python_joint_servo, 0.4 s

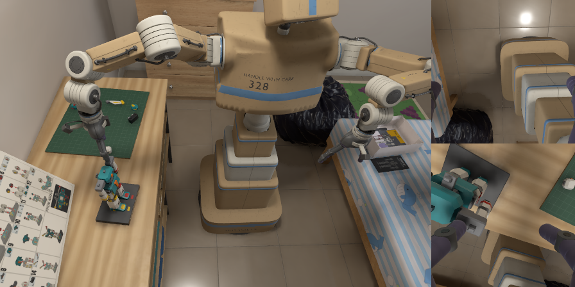R joints 133 17 110 89 57 41 -38, 310 -593 1031, 0 0 -100, -95 -30 0, 76, tips 0 -47 146, 0 46 146. L joints 115 32 -99 117 -84 19 -96, 346 221 995, 0 0 -100, 0 -100 0, 126, tips 0 75 146, 0 -74 147. Torso joints 497. Base. Camera 876 -313 1784, -61 9 -79, 6 100 7
right.servo_j([2.327, 0.289, 1.919, 1.546, 0.988, 0.709, -0.657])
right.gripper.move(0.076)
right.move_thumb(0.000, -0.047, 0.146)
right.move_index(0.000, 0.046, 0.146)
left.servo_j([2.000, 0.563, -1.736, 2.043, -1.463, 0.329, -1.671])
left.gripper.move(0.126)
left.move_thumb(0.000, 0.075, 0.146)
left.move_index(0.000, -0.074, 0.147)
torso.move(0.497)
base.move(0.000, 0.000, 0.000)

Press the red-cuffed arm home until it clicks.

right.servo_j([2.306, 0.293, 1.927, 1.560, 0.980, 0.675, -0.662])
left.servo_j([2.000, 0.562, -1.736, 2.042, -1.463, 0.330, -1.671])
